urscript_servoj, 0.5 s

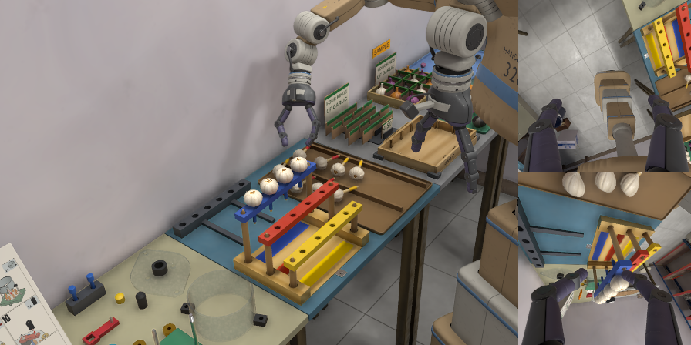R joints 94 76 -118 83 -37 30 -21, 418 -449 212, 35 51 -79, -64 74 19, 51, tips 0 -34 146, 0 34 147. L joints 133 0 -116 81 -72 46 -102, 399 92 430, 0 0 -100, 0 -100 0, 126, tips 0 75 146, 0 -74 147. Torso joints 634. Base. Camera 989 771 994, -29 -79 -54, -91 40 -8
servoj([1.6411, 1.3281, -2.0587, 1.4529, -0.6542, 0.5274, -0.3679]) # right
rq_move(152) # right
set_thumb([0.000, -0.034, 0.146]) # right
set_index([0.000, 0.034, 0.147]) # right
servoj([2.3197, 0.0006, -2.0297, 1.4067, -1.2615, 0.8062, -1.7848]) # left
rq_move(0) # left
set_thumb([0.000, 0.075, 0.146]) # left
set_index([0.000, -0.074, 0.147]) # left
set_torso([0.634])
set_base([0.000, 0.000, 0.0000])

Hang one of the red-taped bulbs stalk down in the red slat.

servoj([1.6589, 1.2712, -2.1190, 1.4498, -0.9101, 0.1178, -0.2853]) # right
rq_move(150) # right
set_thumb([0.000, -0.035, 0.146]) # right
set_index([0.000, 0.035, 0.147]) # right
set_base([0.000, 0.000, -0.0004])
